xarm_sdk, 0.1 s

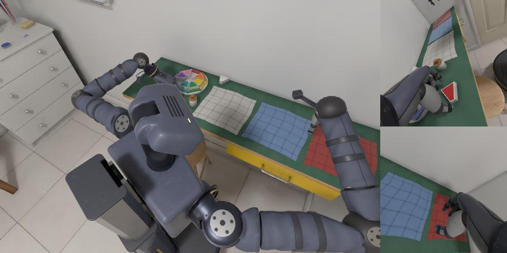R 576 -221 997, 0 0 -100, 100 0 0, 25, tips 15 19 125, 15 75 126, 7 44 74, -10 40 66, -21 39 60. L 359 402 877, 3 -2 -100, -63 78 -4, 40, tips 15 -9 124, 15 -84 125, 6 -43 74, -10 -40 66, -22 -39 60. Base. Camera -58 -277 1643, 37 47 -80, 74 -67 -5
right.set_servo_cartesian([576.0, -220.6, 996.9, -179.8, 0.3, 90.2])
right.set_gripper_position(224)
right.move_thumb(14.8, 18.9, 124.6)
right.move_index(15.1, 74.8, 125.8)
right.move_middle(6.6, 43.6, 73.7)
right.move_ring(-9.8, 40.3, 65.9)
right.move_little(-21.4, 39.3, 59.6)
left.set_servo_cartesian([359.3, 401.7, 877.2, -178.0, 0.3, -141.1])
left.set_gripper_position(353)
left.move_thumb(14.8, -8.9, 124.2)
left.move_index(14.7, -84.2, 125.5)
left.move_middle(6.4, -43.4, 74.2)
left.move_ring(-9.6, -40.4, 66.1)
left.move_little(-21.6, -38.9, 59.9)
base.move(0.0, 0.0, 0.0)

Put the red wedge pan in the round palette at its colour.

right.set_servo_cartesian([575.8, -220.9, 997.1, -179.8, 0.3, 90.2])
right.set_gripper_position(226)
right.move_thumb(14.7, 19.0, 124.6)
right.move_index(15.1, 74.7, 125.8)
right.move_middle(6.6, 43.6, 73.1)
right.move_ring(-9.9, 40.4, 65.6)
right.move_little(-21.2, 39.3, 59.7)
left.set_servo_cartesian([359.3, 401.6, 874.9, -178.0, 0.2, -141.0])
left.move_thumb(14.7, -8.4, 124.3)
left.move_index(14.7, -84.3, 125.5)
left.move_middle(6.4, -43.4, 74.3)
left.move_ring(-9.6, -40.4, 66.2)
left.move_little(-21.4, -38.9, 60.0)
